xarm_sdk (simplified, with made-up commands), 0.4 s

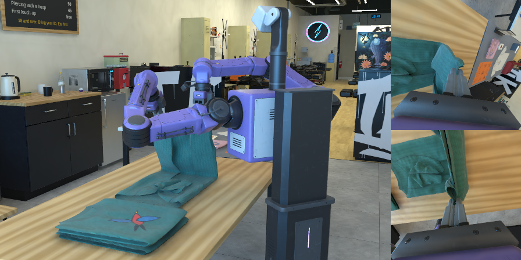R 301 190 1065, 0 0 -100, 70 -71 0, 4. L 433 327 1060, 41 -42 -81, 57 -57 59, 4. Base. Camera -1289 920 1346, 90 -40 -18, -40 -92 0
right.set_servo_cartesian([301.0, 190.3, 1064.6, -179.8, 0.0, 44.8])
right.set_gripper_position(39)
left.set_servo_cartesian([432.6, 327.4, 1060.1, 144.0, 0.1, 44.7])
left.set_gripper_position(36)
base.move(0.0, 0.0, 0.0)

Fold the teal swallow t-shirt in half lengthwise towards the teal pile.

right.set_servo_cartesian([308.7, 177.6, 1064.4, -179.9, 0.2, 42.3])
right.set_gripper_position(37)
left.set_servo_cartesian([446.2, 308.7, 1060.3, 143.8, 0.1, 42.4])
left.set_gripper_position(35)
base.move(0.0, 0.0, 2.3)
